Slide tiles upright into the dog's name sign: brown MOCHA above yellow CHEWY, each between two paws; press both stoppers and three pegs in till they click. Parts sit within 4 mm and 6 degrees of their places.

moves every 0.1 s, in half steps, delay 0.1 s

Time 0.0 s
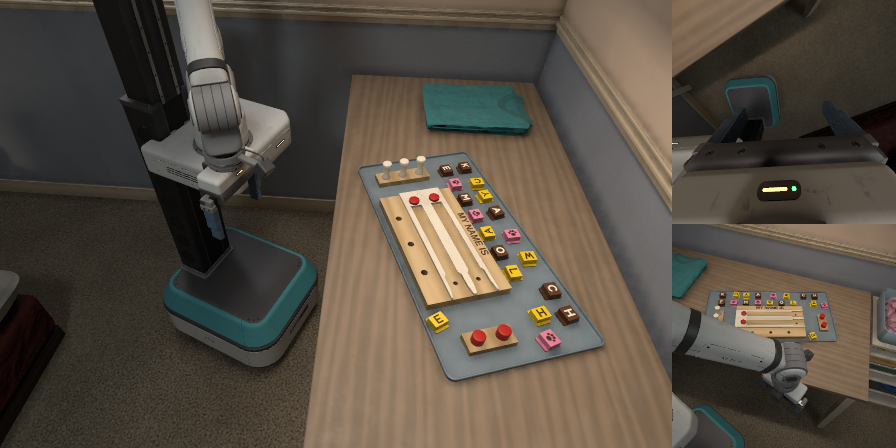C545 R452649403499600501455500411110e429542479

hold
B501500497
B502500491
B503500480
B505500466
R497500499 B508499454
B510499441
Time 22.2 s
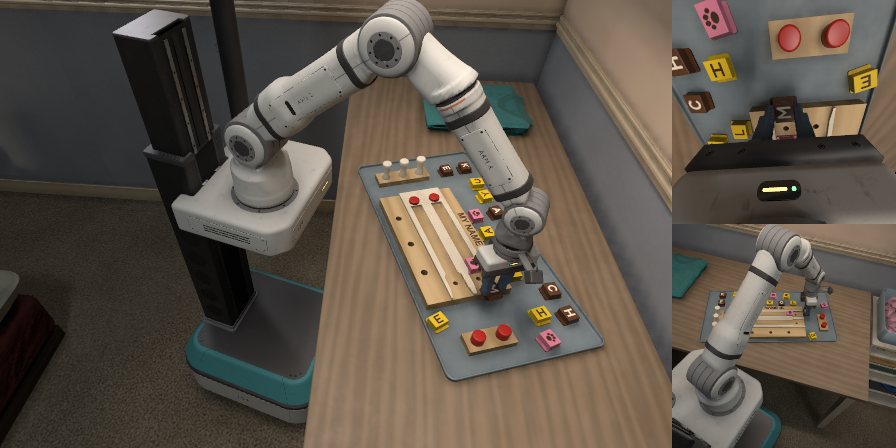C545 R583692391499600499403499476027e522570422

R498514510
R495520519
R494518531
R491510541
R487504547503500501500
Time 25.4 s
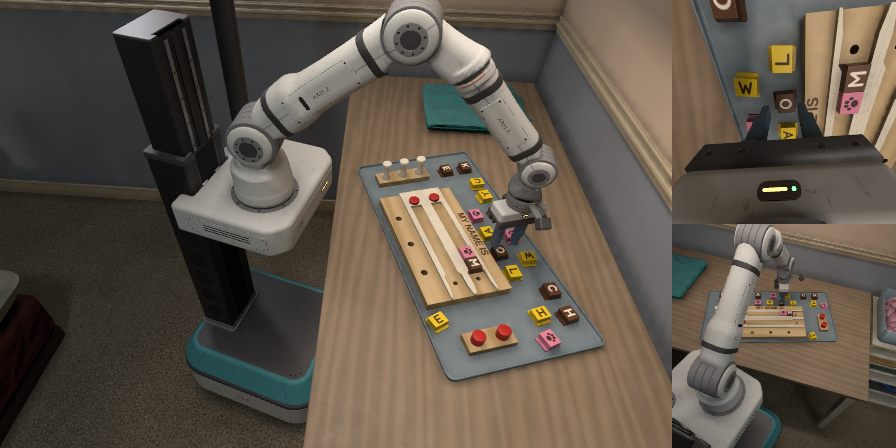C545 R599694426499600500403499476039e532574440

R498500501
hold
hold
R500504500
R499512498
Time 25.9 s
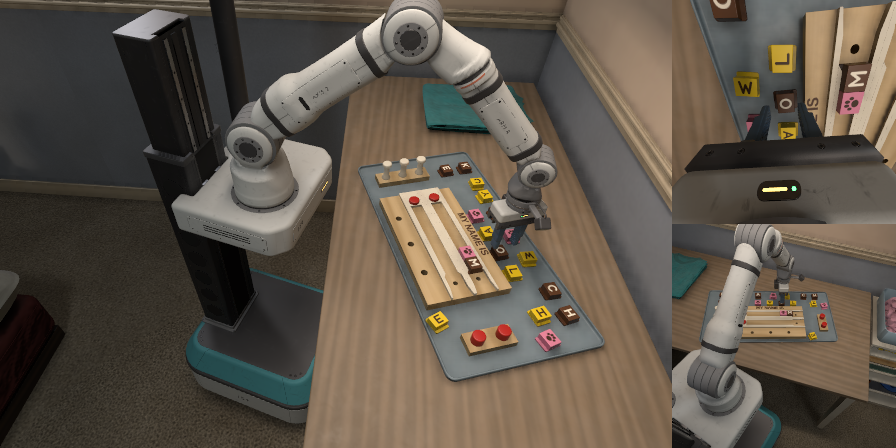C545 R599695426499600500403499476039e531574440

R499524498
R499532498
R500528500
R500518500500498500480
R500508500
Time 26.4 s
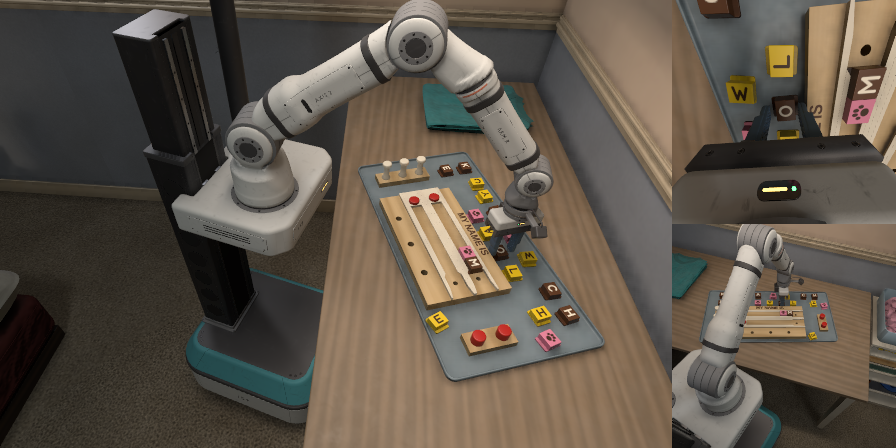C545 R599700426499600500403499476039e534577440

R500506500
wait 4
R500500500500500500490
hold
hold
R498492501
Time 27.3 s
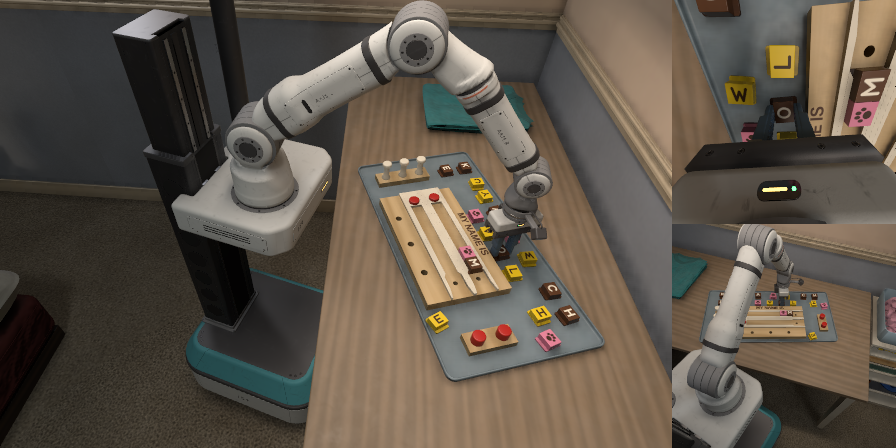C545 R599701426499600500403499475027e534577439

R497478497
R493450483
R484430463
R470432434
R460450411500502500500
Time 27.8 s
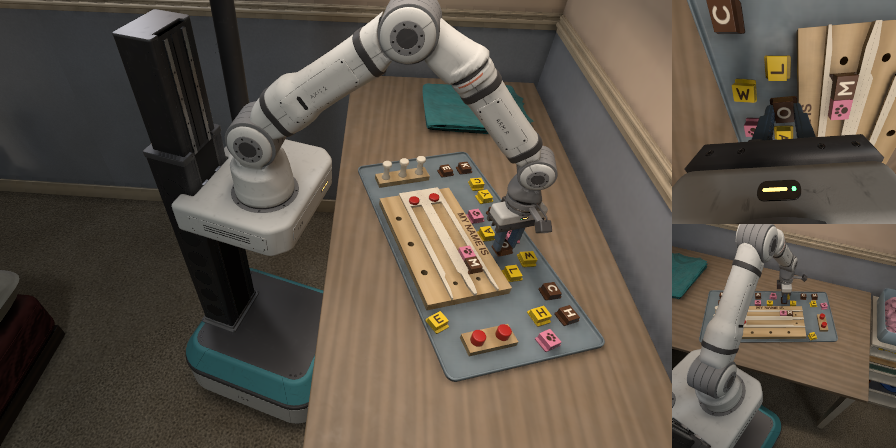C545 R596691421499600500403499475027e530572438

R453476394
R451496390
R454518402
R464530420
R476530449
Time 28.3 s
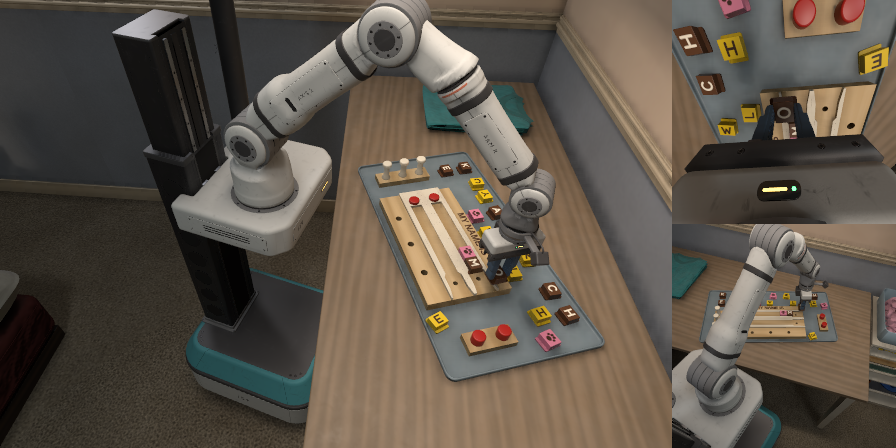C545 R585689397499600501403500476027e522568426

R488520472
R496510491
hold
hold
R498498501
hold
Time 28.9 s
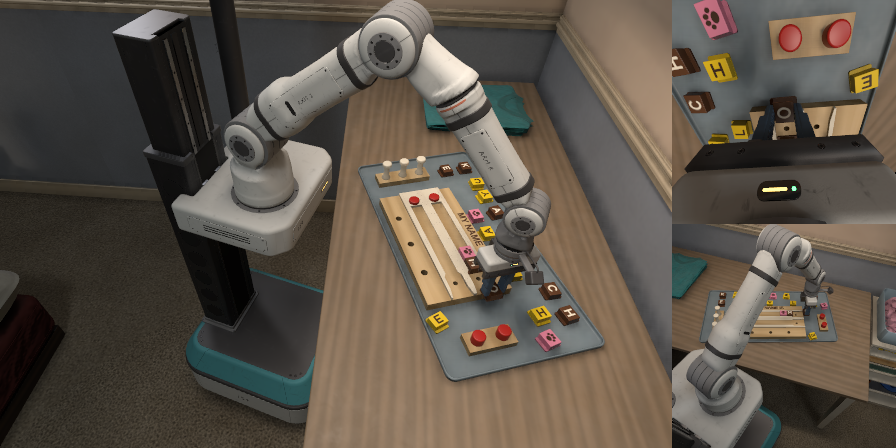C545 R583692391499600500403499476027e522571422

R500500500
R500504500
R498510505
R495516515
R494516526498502501500
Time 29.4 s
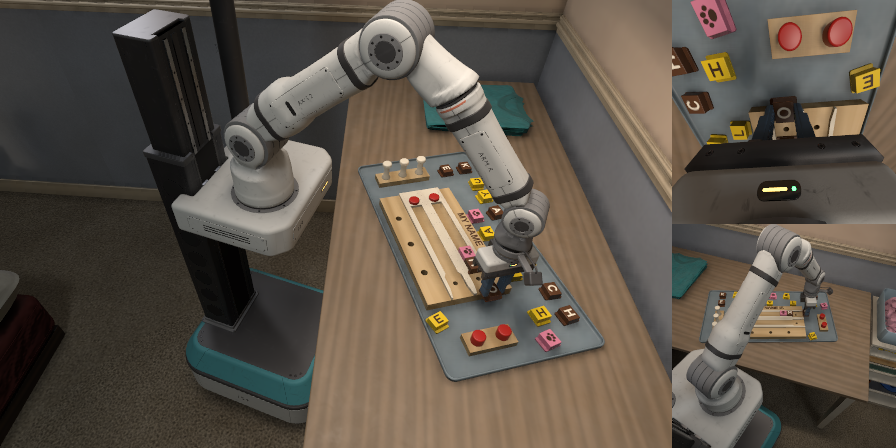C545 R582694392499600500403499476027e523571422

R491512536
R490506543
R488502544
R489502546
R489502546
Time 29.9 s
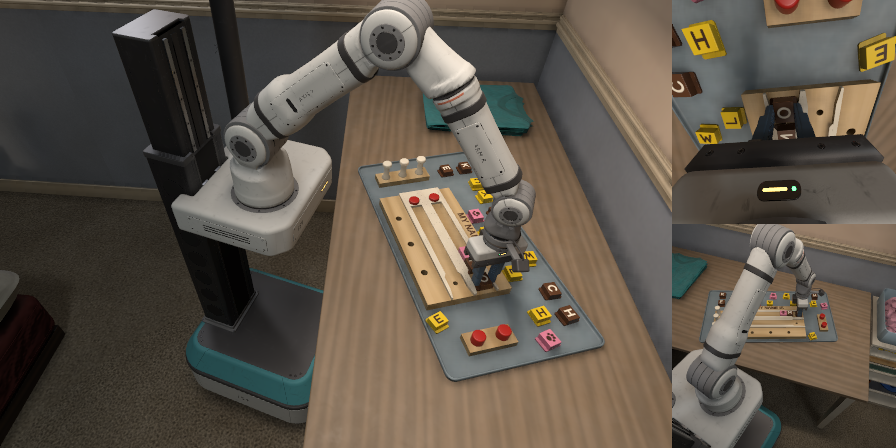C545 R580696401499600499403499477027e523569426

R488502544
R489502541
R492500534
R496500521
R498500510500500500512
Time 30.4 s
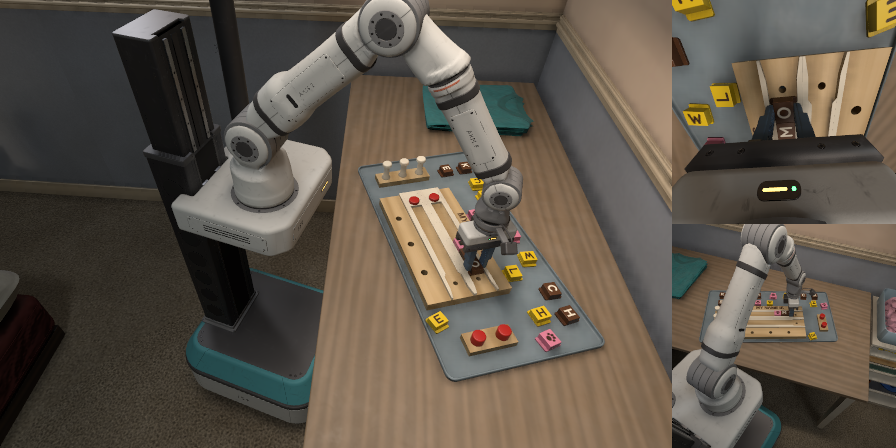C545 R578696411499600499403499477027e522566432

hold
R499500503
hold
hold
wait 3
R500490500
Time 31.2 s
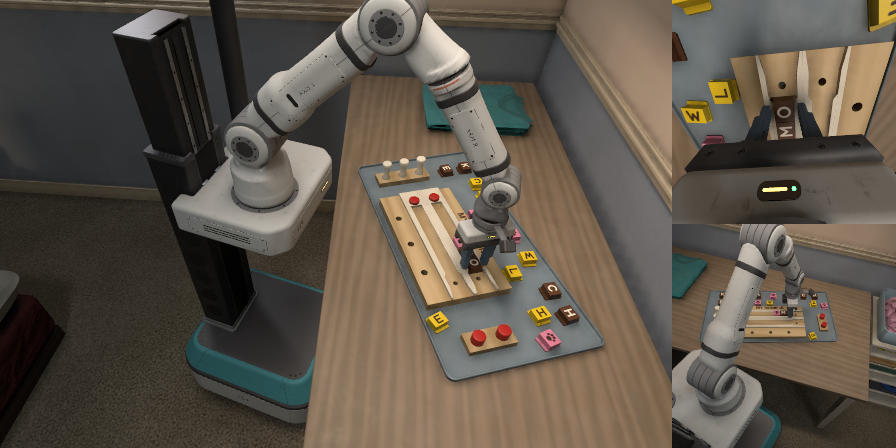C545 R578696412499600499403499477039e522566432

R504480498
R521466493
R542460487
R578468474502502499500
R605486466502504499500
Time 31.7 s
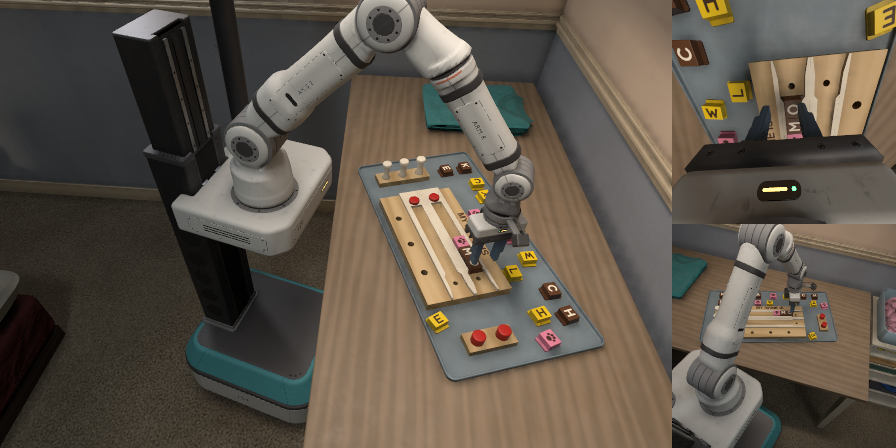C545 R583689410499600499403499477039e521565433

R625500458500506500500
R632508457500506500500
R618520461500506500500
R595532468
R561530481499502498500
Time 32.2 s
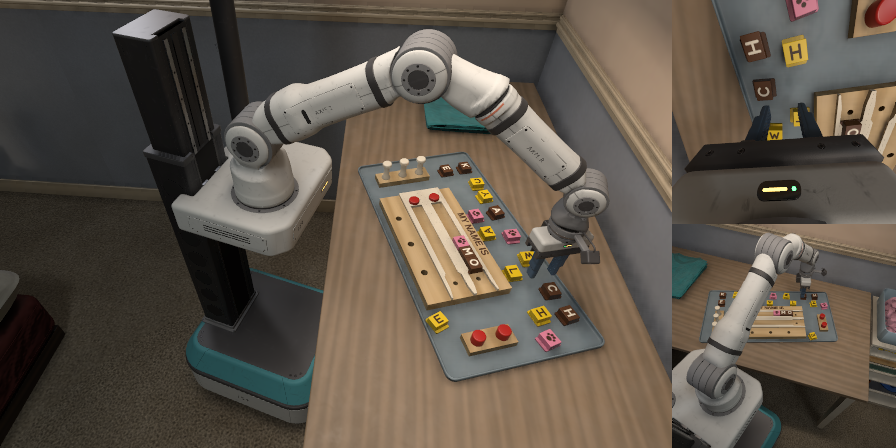C545 R613691400498600500402498481039e536585427

R533520490
R512508497
hold
hold
R500498500
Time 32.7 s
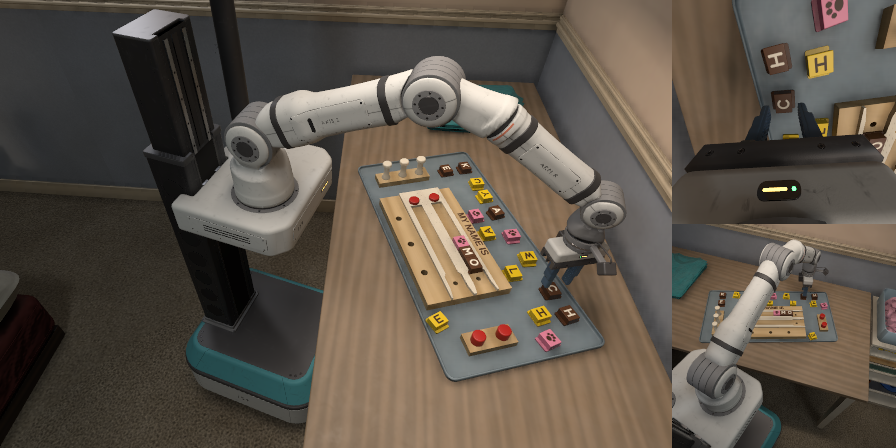C545 R620695398499600500402499482039e542595426

hold
R502502499500502500500
R500508500
R500518500
R499528498
R499530498
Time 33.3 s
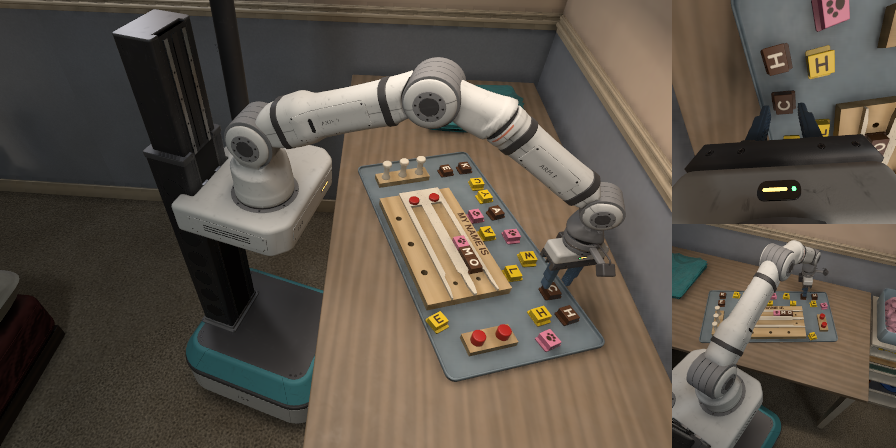C545 R620696398499600500401499483039e542596426

R500524500
R500514500500500500480
R500506500
hold
hold
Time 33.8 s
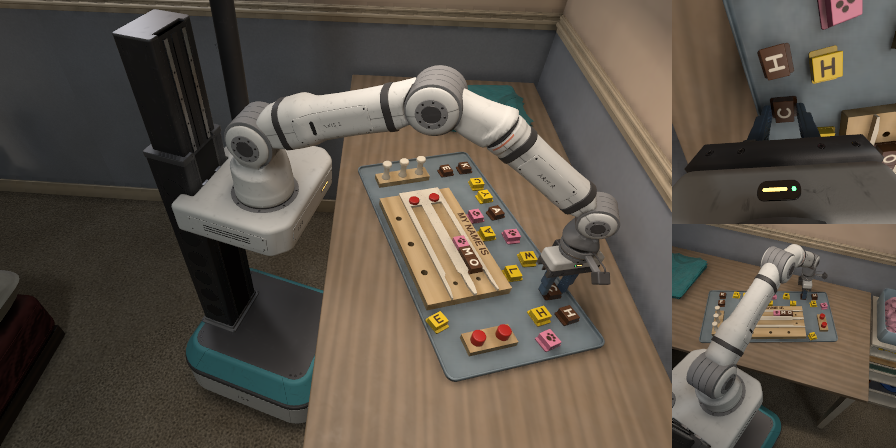C545 R620701398499600500402499483031e543599425

R500500500
hold
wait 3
R493490499
R480478498
R450454491500498500500
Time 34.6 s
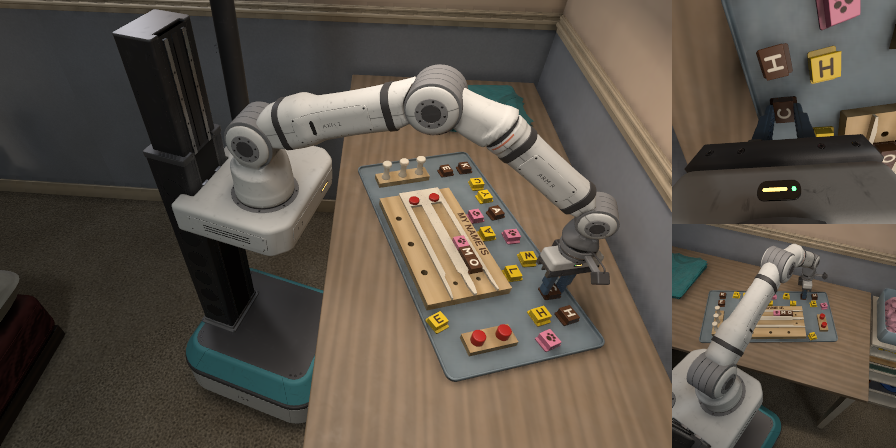C545 R619700398499600500402499483027e543598425

R420440486500496500500
R388446478500494500500
R371466477500494500500
R377492476501494502500
R396508481
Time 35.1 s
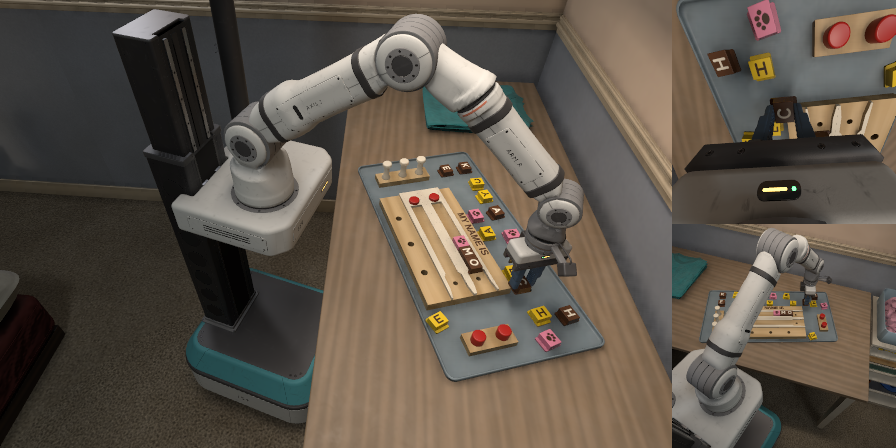C545 R595690393500600500402500479027e529577424

R434516487499496503500
R465512493
R488506498
R496502500
hold
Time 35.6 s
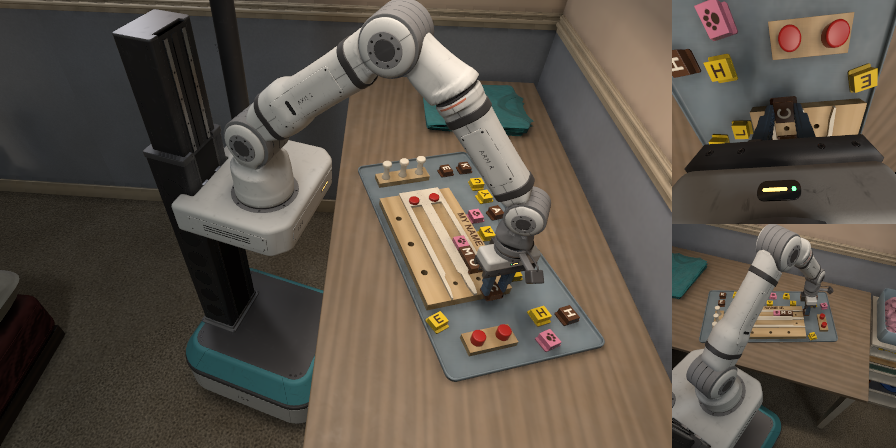C545 R583692391499600499403499476027e522571422

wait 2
R500502500
R501506502
R498514510
R495518519
R492516532
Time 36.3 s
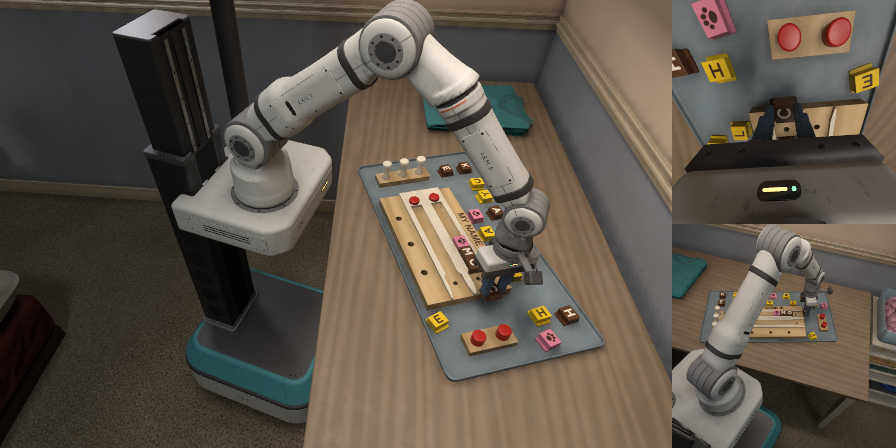C545 R583694392499600499403499476027e523571422

R490510539
R488504544
R489502546
R489504546
R489502546
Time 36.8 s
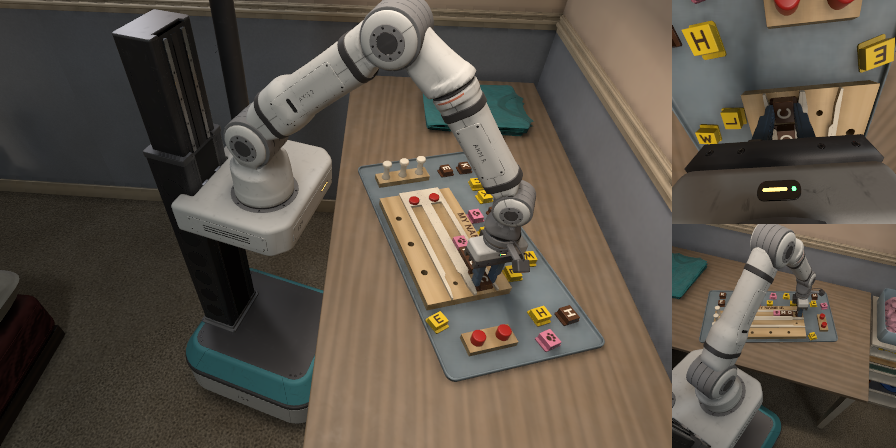C545 R580696401499600499403499476027e523569427

R488502544
R490500539
R494500526
R497500514500500500512
R498500505
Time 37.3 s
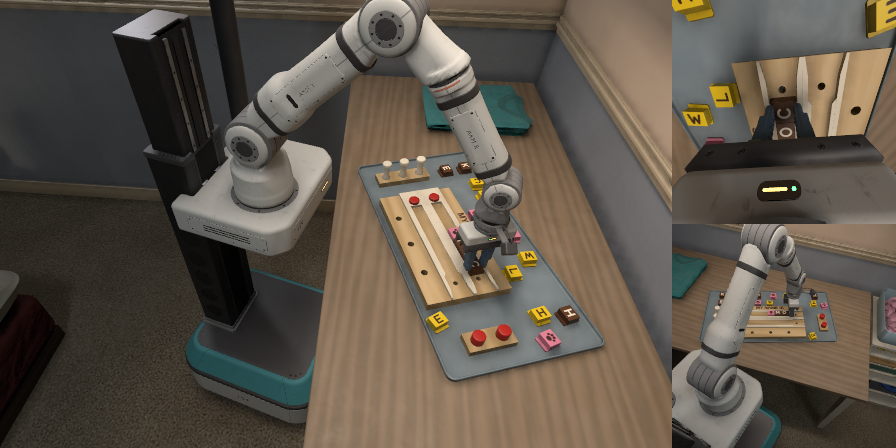C545 R578696411499600499403499476027e522566432

R499500503
hold
hold
hold
R500490500
R504480498
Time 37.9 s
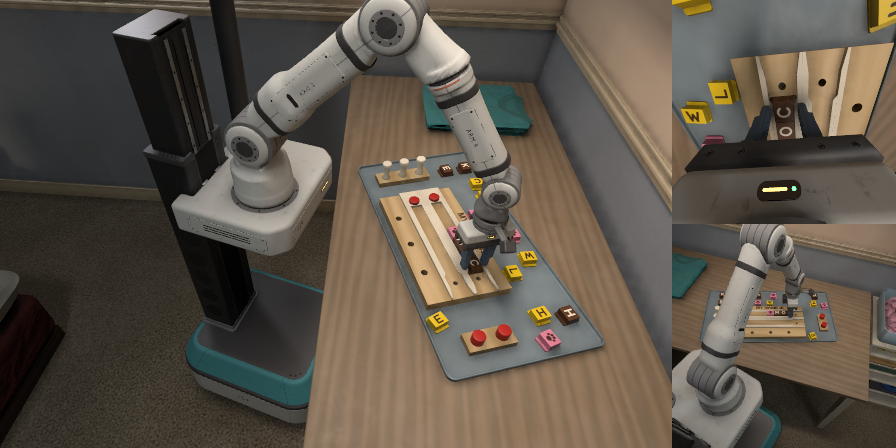C545 R578696412499600499403499476039e522566432

R517464489
R534460477500498500500
R563468458500496500500
R587486444500496500500
R605498434500496500500
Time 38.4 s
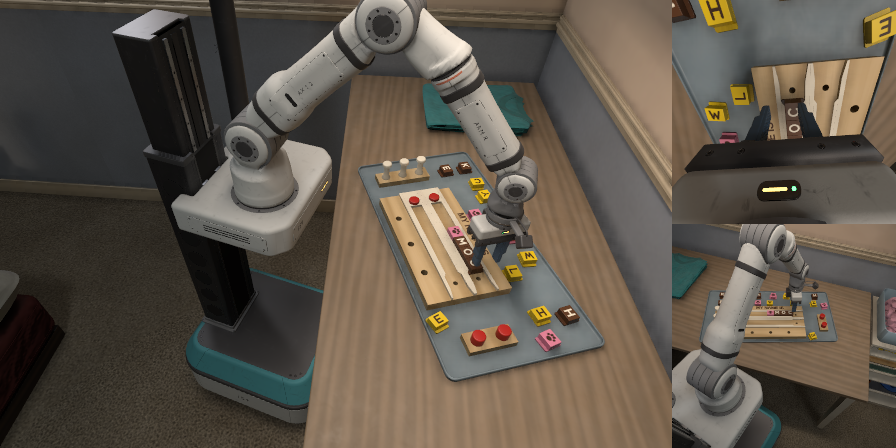C545 R584688408499600499403499475039e522566431

R611500429500494500500
R613502428502494499500
R609508428501494497500
R595522438499496498500
R579530451499496498500
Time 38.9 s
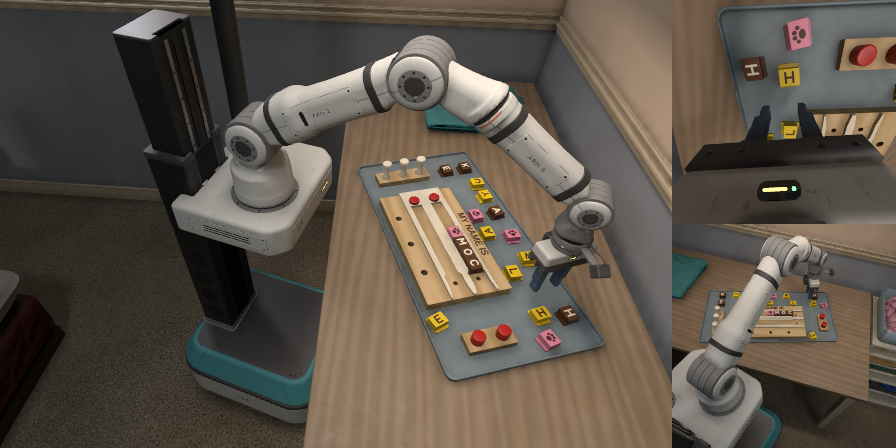C545 R612689390498600500404499471039e536588422

R552530469
R527522482
R510508493
hold
hold
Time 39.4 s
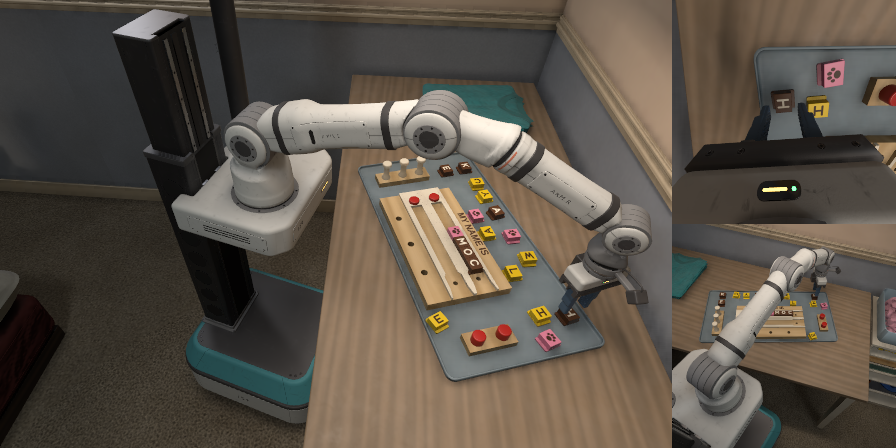C545 R624694382499600500405499469039e543607417

hold
hold
R500504500
R500512500
R500524500
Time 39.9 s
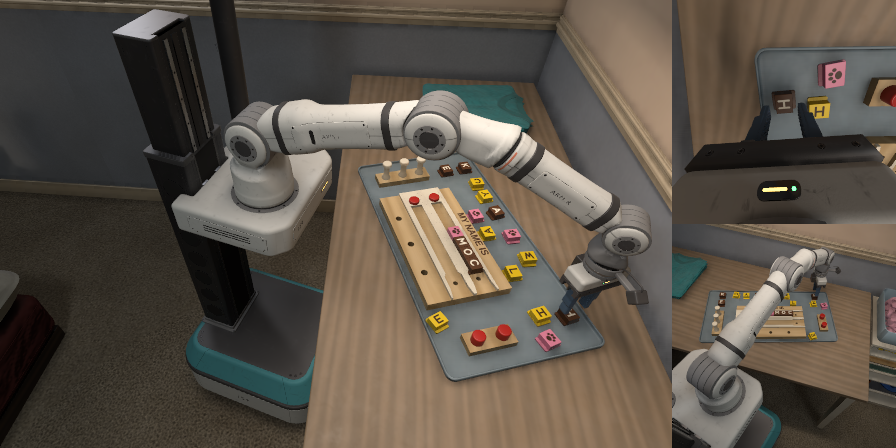C545 R624695382499600500405499469039e543607417

R500532500
R500530500
R498520501500500500480
R498508501
R500504500
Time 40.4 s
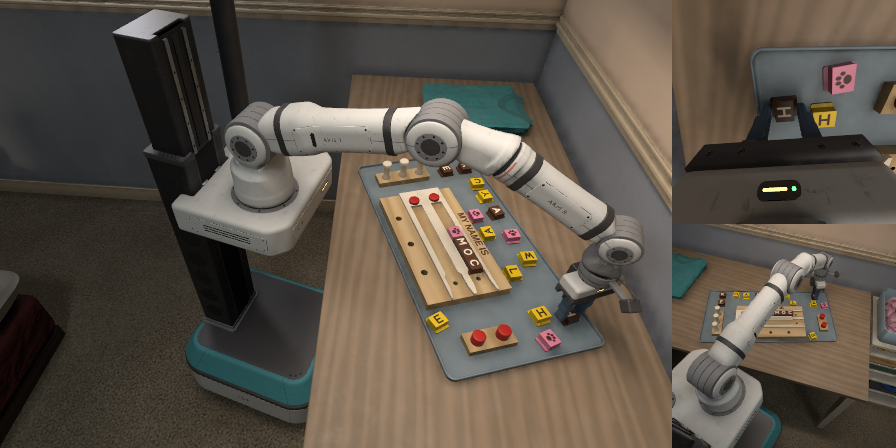C545 R624701382499600500405499469033e544610417

hold
hold
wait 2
R498502501500500500490
hold
hold
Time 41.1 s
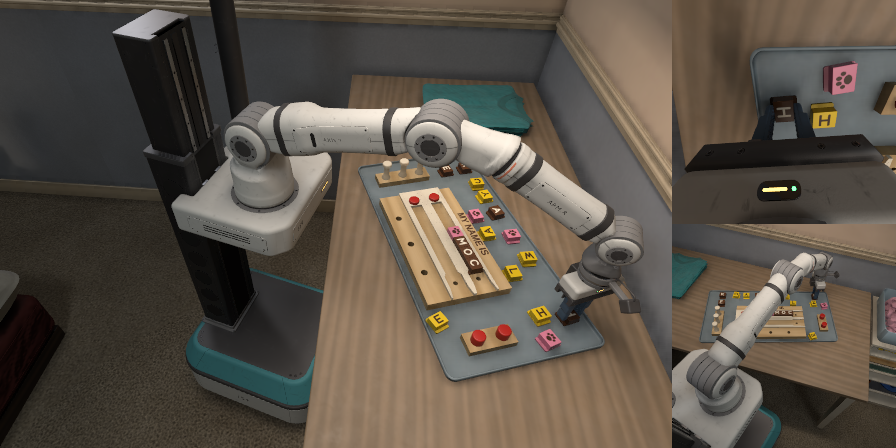C545 R624701382499600500405499469027e544610417

hold
R498492501
R496480500
R480456504
R458442509500502500500
R425450517500504500500
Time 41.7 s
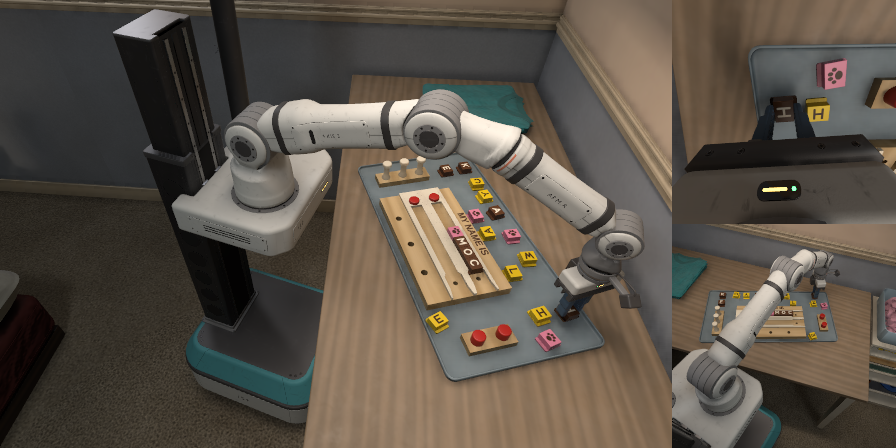C545 R621696383499600500405499469027e543606417

R396472522500506500500
R376490526501508502500
R372496530501508502500
R384502528501506502500
R405506521501506502500
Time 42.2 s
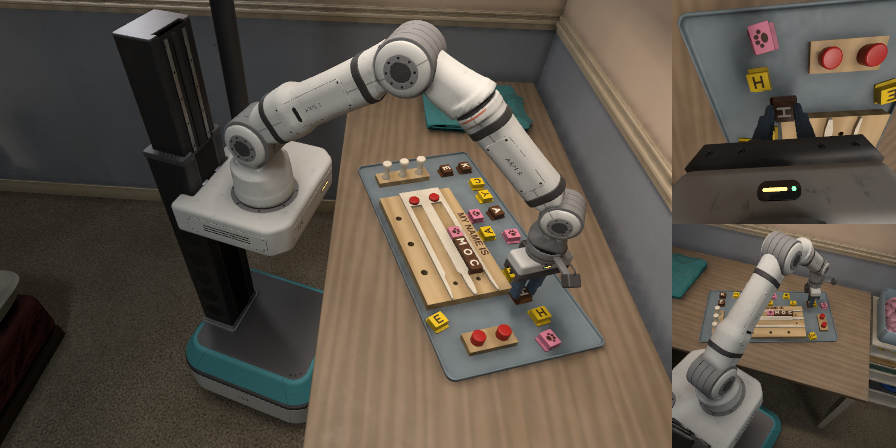C545 R594691389500600500403500475027e529578421

R438508513
R468508507
R488504503
hold
hold
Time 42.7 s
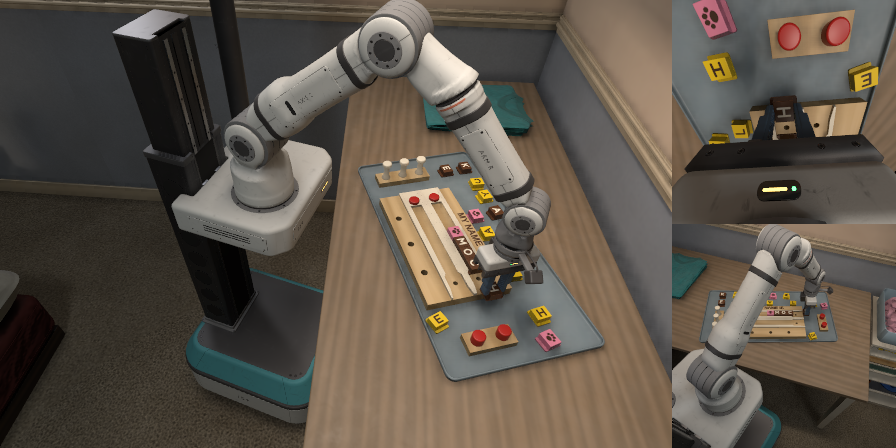C545 R583692392499600500403499477027e522570422

hold
R500502500
R499506503
R498514510
R495520519
R492516532
R491510541
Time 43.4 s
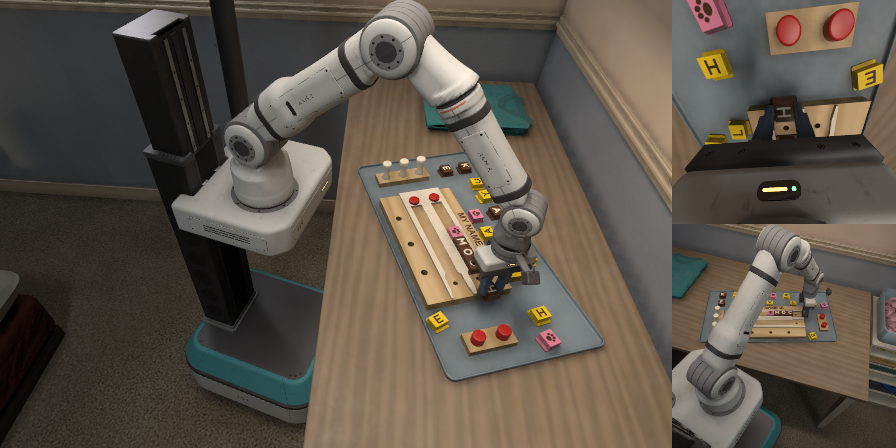C545 R582695393499600500403499477027e523571422

R488504544
R488504544
R489504546
R487504547
R488502544
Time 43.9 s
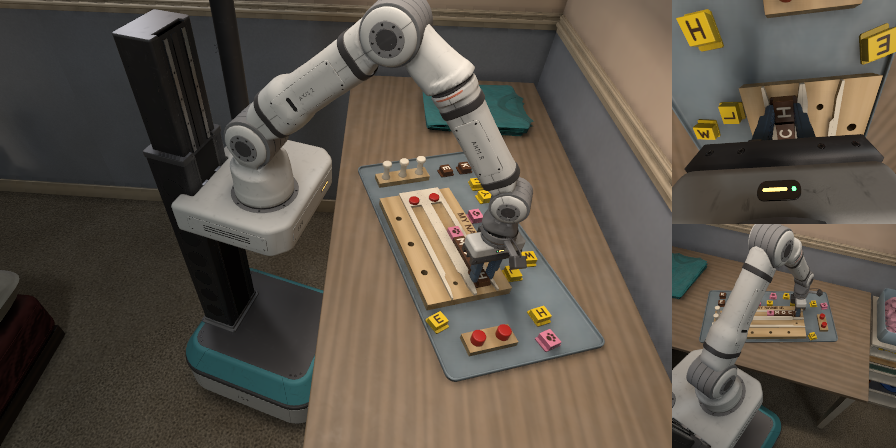C545 R580696404499600500403499477027e523568428

R490502539
R494502526
R497500514500500500512
R499500507
hold
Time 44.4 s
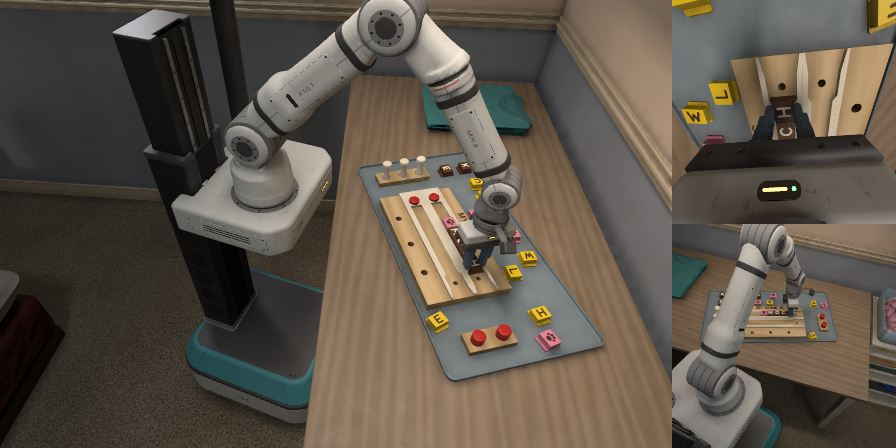C545 R578696412499600500403499477030e522566432

hold
hold
hold
R500490500
R502480504
R510466518
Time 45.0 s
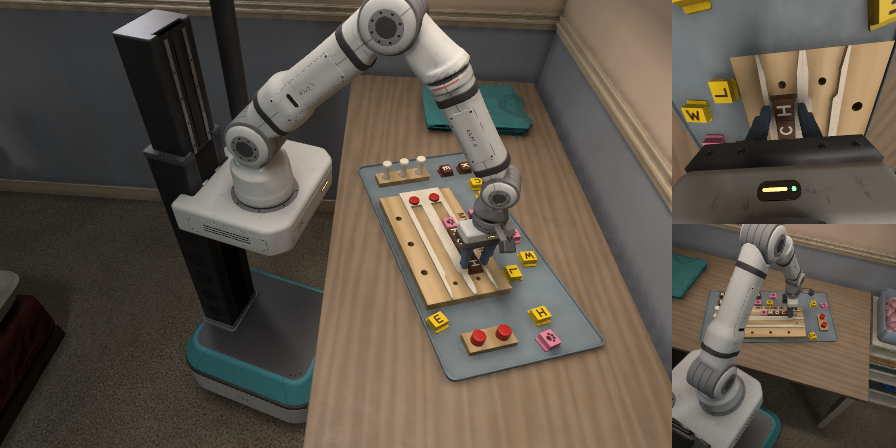C545 R578695412499600500403499477039e522566432

R521460539500498500500
R536468570500496500500
R550484594500496500500
R562496611500494500500
R565500618500494500500
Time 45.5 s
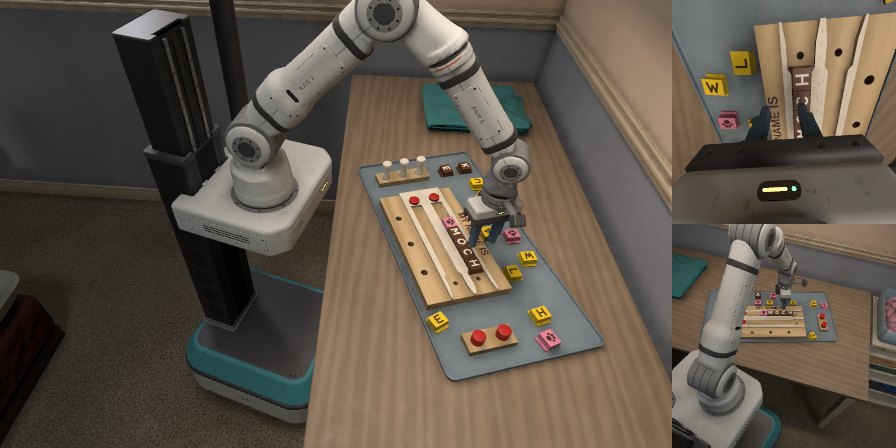C545 R584688425499600500403499475039e521563440

R564502621502494499500
R562508617502496499500
R557520604502496499500
R545530585500496500500
R530530555
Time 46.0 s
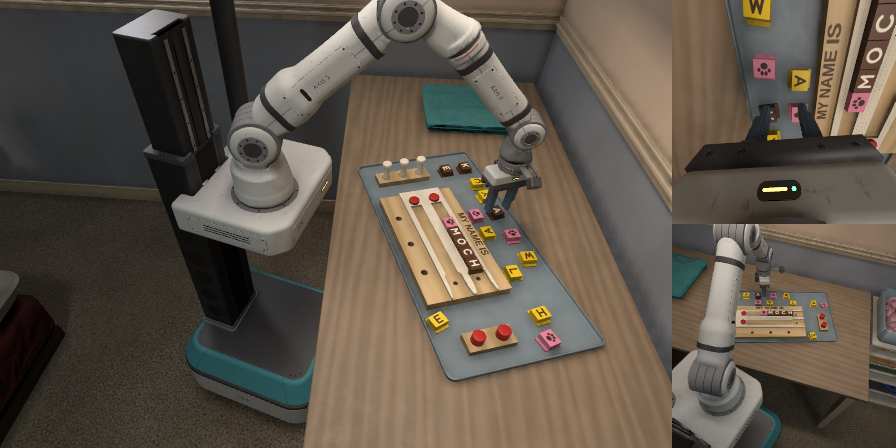C545 R600690453499600500404499471039e530571455

R514520529
R506508508
R501502502
hold
hold
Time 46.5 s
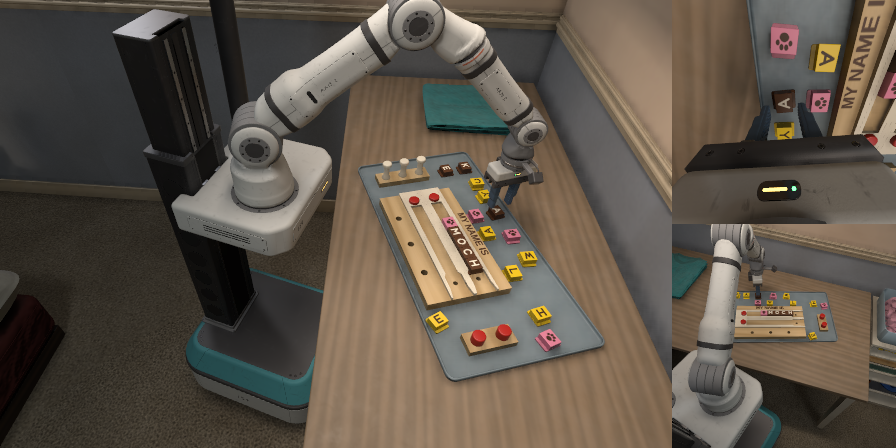C545 R605694461499600499405499469039e534576459

hold
R500504500
R500512500
R500526500
R499532498
R499528498
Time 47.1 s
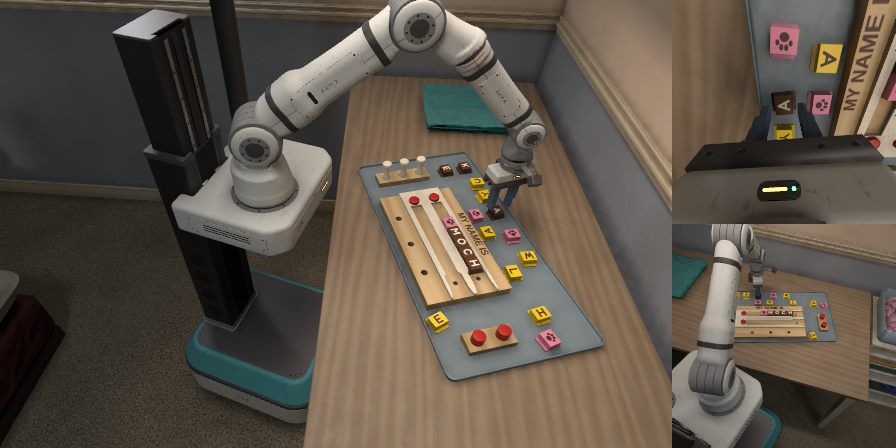C545 R605697461499600500405499469039e535577459

R500520500500498500480
R500510500
R500504500500500500500
hold
R500500500
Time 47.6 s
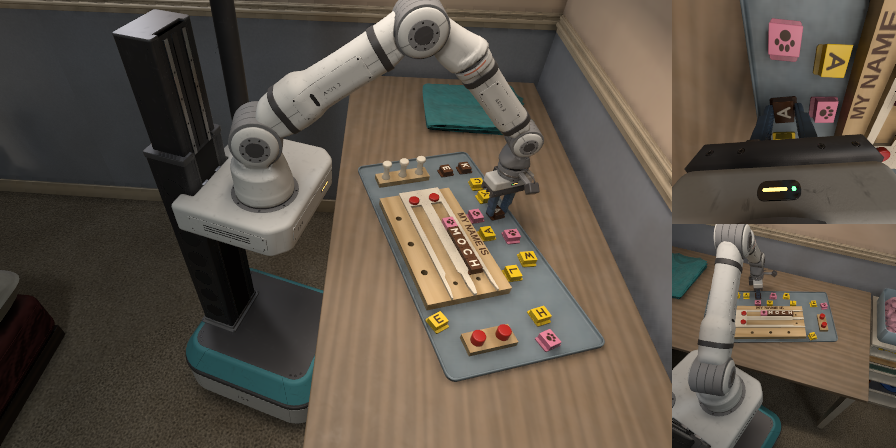C545 R605701461499600500405499469028e537579459

hold
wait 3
R498490494
R495478483
R485452454
R476436423500502500500
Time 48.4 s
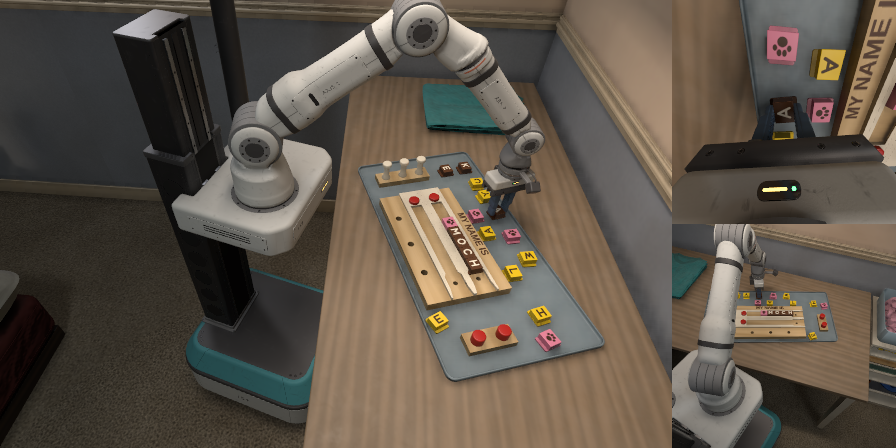C545 R604699459499600500405499469027e536578458

R466438395500504500500
R460458374500506500500
R458480364
R457492362498504501500
R457498362498504501500
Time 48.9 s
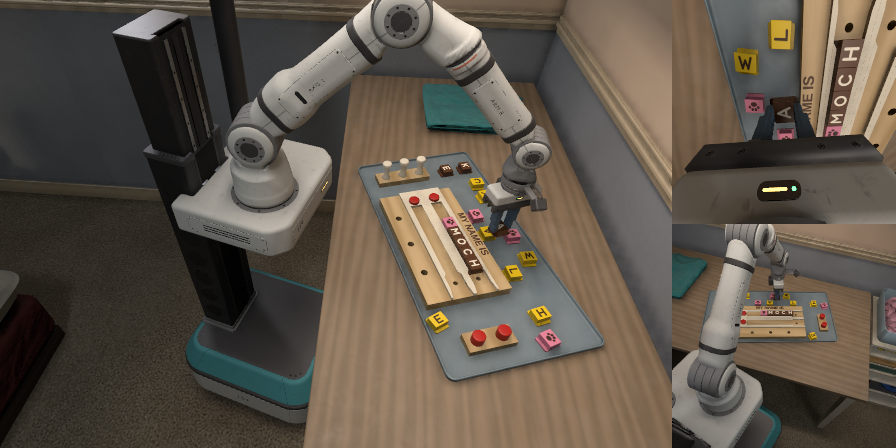C545 R595688430500600500404500472027e527568444

R457500362498504501500
R457502368498504501500
R462504379498504501500
R472512408
R480522437498502501500
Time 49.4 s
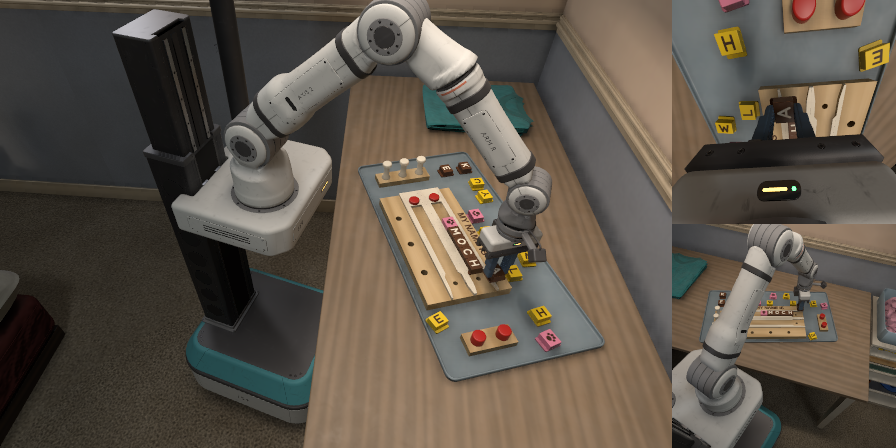C545 R584688397499600500403499476027e522568427

R489522468
R496516486
hold
hold
hold
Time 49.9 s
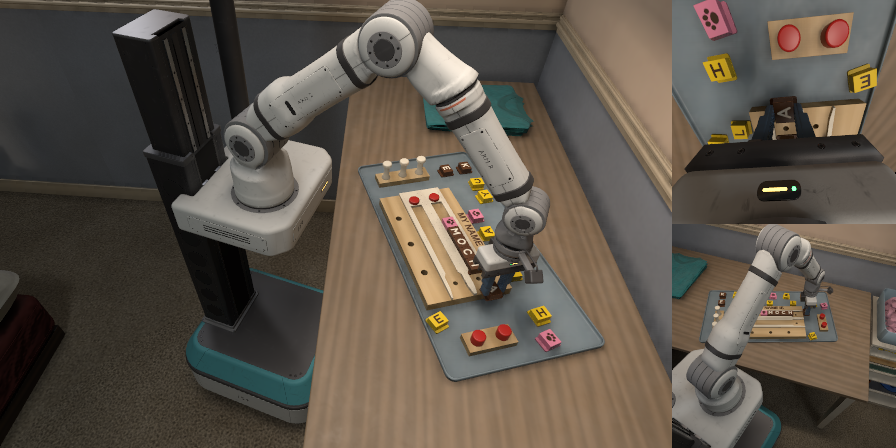C545 R583692391499600499403499476027e522570422

hold
R499502503
R500508504502500499500
R498514510
R497520519
R494516531
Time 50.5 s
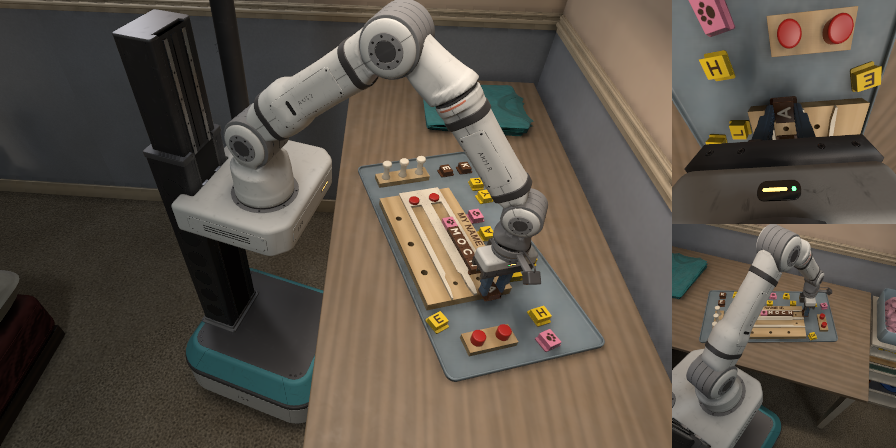C545 R582694393499600500403499476027e523571422

R491510541
R488504544
R488502544
R489502546
R489502546
